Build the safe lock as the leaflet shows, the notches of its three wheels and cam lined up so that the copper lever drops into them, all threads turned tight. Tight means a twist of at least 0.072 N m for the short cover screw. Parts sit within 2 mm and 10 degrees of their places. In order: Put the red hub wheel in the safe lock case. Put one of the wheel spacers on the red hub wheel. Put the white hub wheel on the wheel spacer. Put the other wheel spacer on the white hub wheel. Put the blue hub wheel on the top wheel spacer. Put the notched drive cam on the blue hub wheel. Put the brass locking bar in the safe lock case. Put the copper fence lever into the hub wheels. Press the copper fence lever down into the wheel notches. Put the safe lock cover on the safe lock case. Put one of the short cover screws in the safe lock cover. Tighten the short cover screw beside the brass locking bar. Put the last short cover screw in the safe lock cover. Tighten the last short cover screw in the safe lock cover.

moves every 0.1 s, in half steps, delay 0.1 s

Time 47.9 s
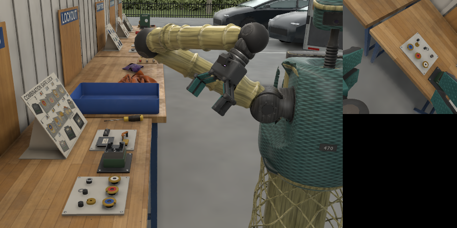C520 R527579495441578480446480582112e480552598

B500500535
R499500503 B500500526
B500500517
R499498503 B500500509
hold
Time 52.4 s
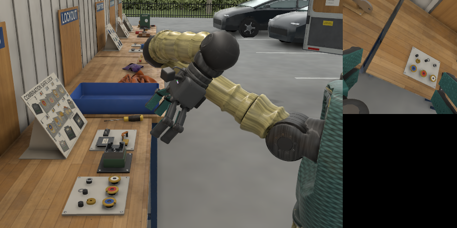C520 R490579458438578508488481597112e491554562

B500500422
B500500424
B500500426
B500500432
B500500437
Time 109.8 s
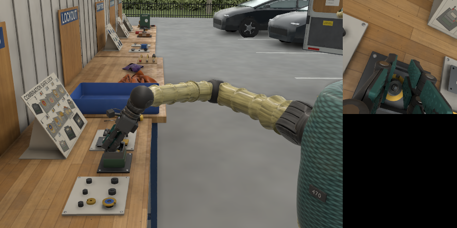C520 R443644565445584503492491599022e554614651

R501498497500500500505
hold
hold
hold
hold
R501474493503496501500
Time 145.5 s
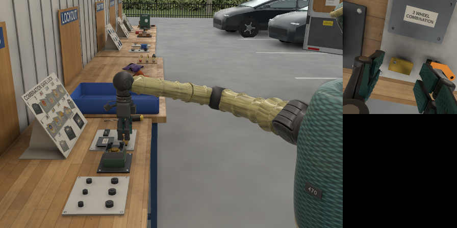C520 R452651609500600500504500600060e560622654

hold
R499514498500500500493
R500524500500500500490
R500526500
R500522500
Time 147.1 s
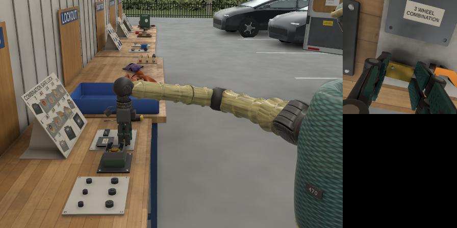C520 R452657610500600500504500600042e561623654

hold
hold
hold
R500502500
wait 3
R502480499
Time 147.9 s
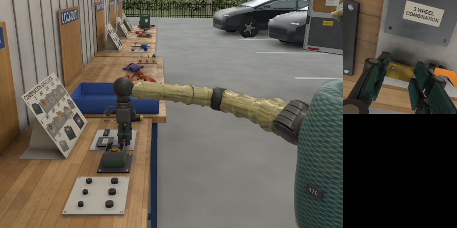C520 R452657610500600500504500600042e561623654

R501456497
R499434494
R499424487
R495430463500498500500
R490442437500496500500
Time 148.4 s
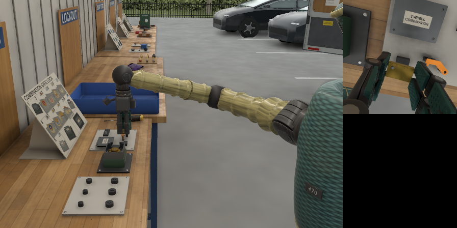C520 R452642608500600500504500600042e558620653

R488466416502496499500
R487488403502494499500
R487504403500494500500
R486514412498494501500
R491526439
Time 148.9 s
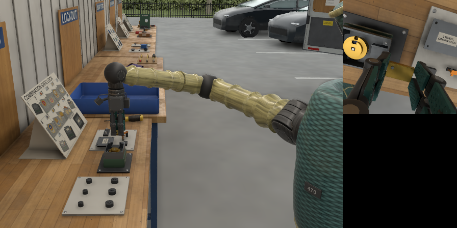C520 R448637585500600501499499600042e547606648

R495534469498498501500
R497528493
R497514503
hold
hold
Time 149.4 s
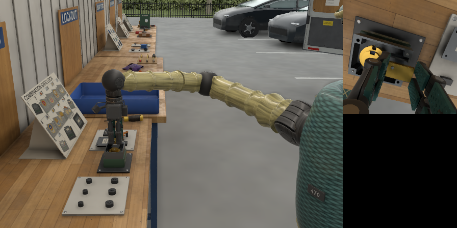C520 R447642578500600501498499600042e544603646

hold
hold
R500504504
hold
R503498497
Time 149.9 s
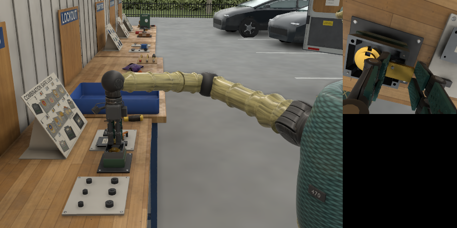C520 R446643580500600500498500600042e545604646

R503498497
R505502496
R504506494
R502498495
hold
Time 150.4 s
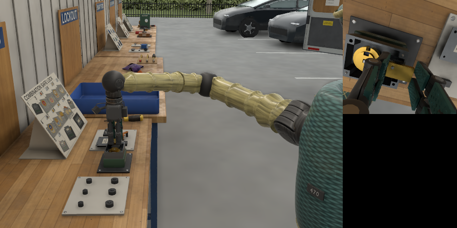C520 R447644580500600500498500600042e545604646

R501498497
hold
hold
hold
R502502499
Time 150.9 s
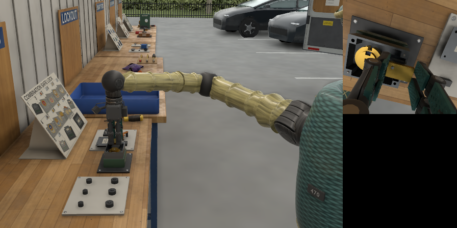C520 R447643580500600500498500600042e545604646

R502504499
R500504500
hold
hold
hold
hold
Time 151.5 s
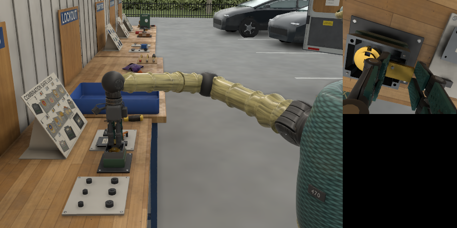C520 R447644580500600500498500600042e545604646

hold
R503500497
R504502494
R502506495
R501508497
R501506497
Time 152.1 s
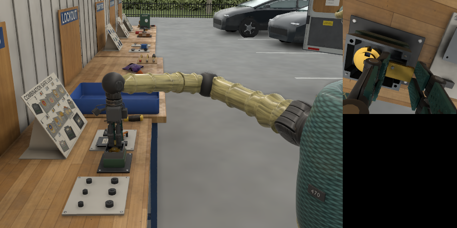C520 R447645579500600500498500600042e545604646

R503502497
hold
R501502497
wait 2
R501500497
hold
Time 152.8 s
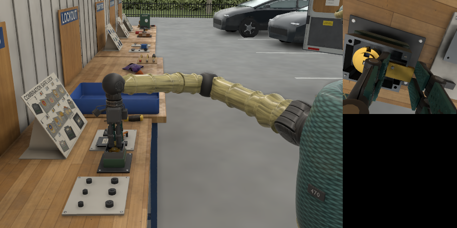C520 R447646579500600500498500600042e545605647

hold
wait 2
R502500499500500500510
R502500499500500500505
hold
hold
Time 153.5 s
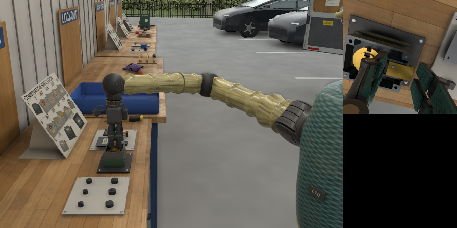C520 R447646579500600500498500600051e545605647

hold
hold
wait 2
R501476502501498502500
R501454508502492506500
R502450525508480514500
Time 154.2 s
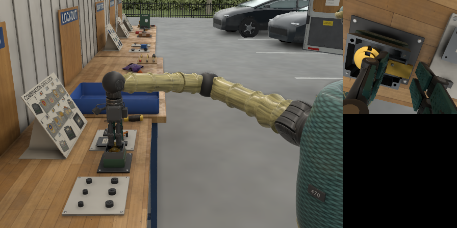C520 R447642580499600500496500600047e545605647

R502460540512468523497
R502474549517462525500
R501486552520460526496
R500494556522458525500
R501498563525456522500
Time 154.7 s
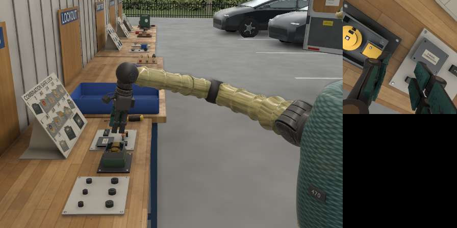C520 R447635592475596510466482592043e553614651

R501498574527448512500
R502500586528442503500
R504502590521442489500
R506506585516446476500
R506514574511452469500
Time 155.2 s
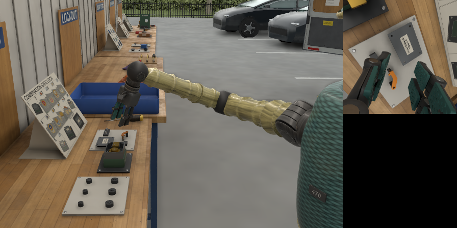C520 R447635614466593514427465559043e565629655

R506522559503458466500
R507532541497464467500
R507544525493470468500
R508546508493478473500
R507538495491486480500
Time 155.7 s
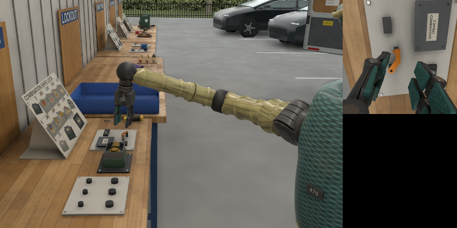C520 R448644628490599505405489530043e564627655

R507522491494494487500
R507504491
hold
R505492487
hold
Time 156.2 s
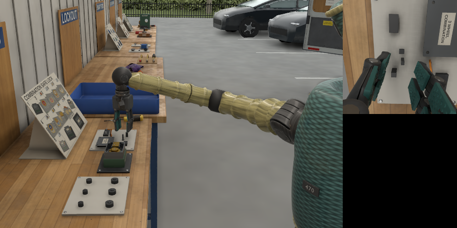C520 R449650629500600500403500524042e562625654

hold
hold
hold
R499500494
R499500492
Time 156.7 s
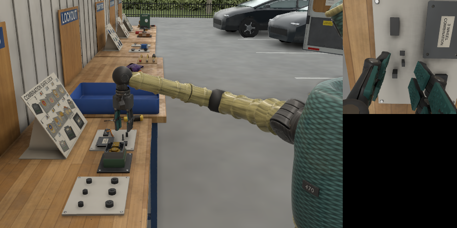C520 R449649628500600500403500524043e562625654

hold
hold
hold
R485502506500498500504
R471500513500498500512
